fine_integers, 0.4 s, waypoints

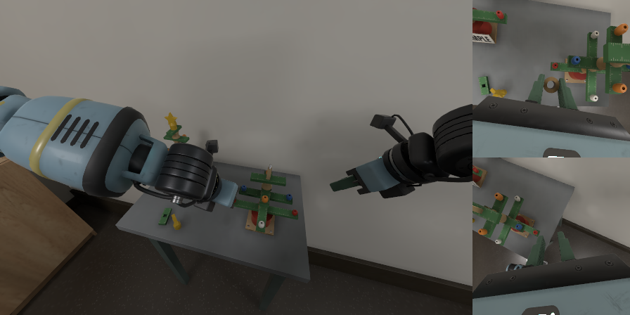R 464 -253 1015, 46 19 -87, 39 -92 0, 26. L 478 35 952, 46 -19 -87, -39 -92 0, 27. Base. Head 0 38. Camera 209 0 1297, 79 0 -62, 0 -100 0
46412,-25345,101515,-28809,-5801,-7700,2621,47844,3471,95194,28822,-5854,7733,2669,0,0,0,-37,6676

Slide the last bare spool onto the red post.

46409,-25359,101458,-28804,-5796,-7689,2621,49855,-6174,107420,28807,-5852,7734,20,3,10,4,-35,6677
